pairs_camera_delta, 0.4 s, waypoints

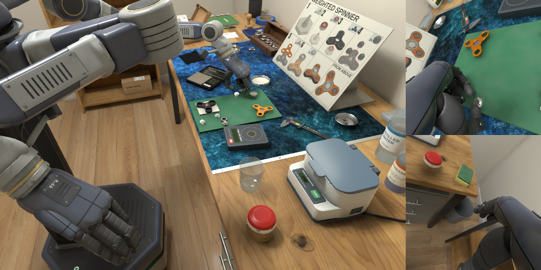R -164 157 457, 5 76 65, 96 14 -23, 96, tips 15 -12 123, 21 106 124, 4 106 125, -13 107 122, -28 104 102. L 129 -160 1065, 4 76 65, -83 -33 45, 8, tips 17 -30 106, 18 -63 107, 6 -43 73, -10 -40 65, -21 -39 59. Base. Camera 594, -5 -76 -65

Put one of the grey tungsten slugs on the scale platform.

R: position x=+0 y=+0 z=+0 rotation rx=+0.0 ry=-0.5 rz=-0.4 | L: position x=+0 y=+6 z=+5 rotation rx=+0.1 ry=+0.2 rz=+0.1 grip=-2 thumb thumb_x=+0 thumb_y=-2 thumb_z=+0 index index_x=+0 index_y=+1 index_z=-1 middle middle_x=+0 middle_y=+0 middle_z=+0 ring ring_x=+0 ring_y=+0 ring_z=+0 little little_x=+0 little_y=+0 little_z=+1 | base forward=+0 left=+0 turn_left=+0.0
